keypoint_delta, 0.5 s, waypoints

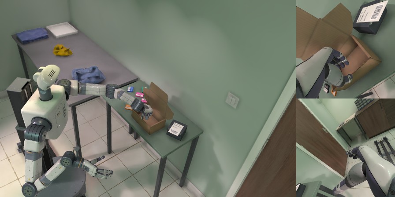R -131 1281 902, 83 28 48, 49 2 -87, 96, tips 15 -12 123, 21 106 124, 4 106 125, -13 107 122, -28 104 102. L 93 1314 1357, -14 97 22, -83 1 -56, 28, tips 15 -25 124, 21 -68 126, 4 -68 125, -13 -69 122, -27 -71 109. Base. Camera 2242, 6 64 77, 100 -9 0

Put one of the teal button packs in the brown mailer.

R500500500 L501496501494500496502500501t500501500i500499500m500501500r500501500l500500500
